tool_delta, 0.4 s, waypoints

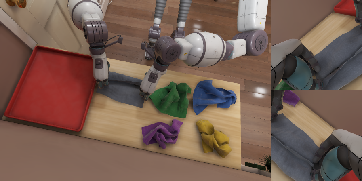R -132 735 285, 0 100 1, -7 1 -100, 20, tips 21 38 153, 30 78 155, 6 78 155. L 76 732 229, 0 100 1, 38 -1 92, 20, tips 21 -38 153, 30 -79 155, 6 -78 154. Base. Camera 765, 3 96 29, 100 -3 0

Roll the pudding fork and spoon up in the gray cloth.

R498517483500500501517t500491500i500509500m500509500 L501481484500500500518t500509500i500492500m500492500
